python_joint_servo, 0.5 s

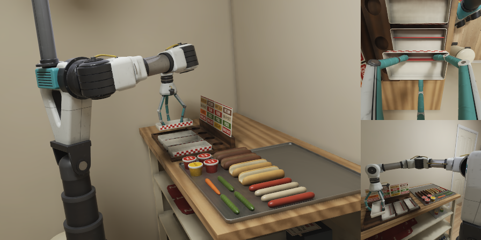R joints 95 3 -101 58 -82 81 113, 601 124 84, 2 3 -100, -52 86 1, 83, tips 0 -47 199, 40 22 199, -45 26 200. Torso joints 389. Base. Camera -560 -1188 504, 66 71 -23, 71 -69 -10
arm.servo_j([1.653, 0.048, -1.758, 1.008, -1.423, 1.413, 1.975])
arm.gripper.move(0.083)
arm.move_thumb(0.000, -0.047, 0.199)
arm.move_index(0.040, 0.022, 0.199)
arm.move_middle(-0.045, 0.026, 0.200)
torso.move(0.389)
base.move(0.000, 0.000, 0.000)

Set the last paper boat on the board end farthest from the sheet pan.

arm.servo_j([1.605, -0.088, -1.765, 0.805, -1.430, 1.394, 1.912])
arm.gripper.move(0.081)
arm.move_thumb(0.000, -0.046, 0.199)
arm.move_index(0.040, 0.024, 0.199)
arm.move_middle(-0.042, 0.025, 0.200)
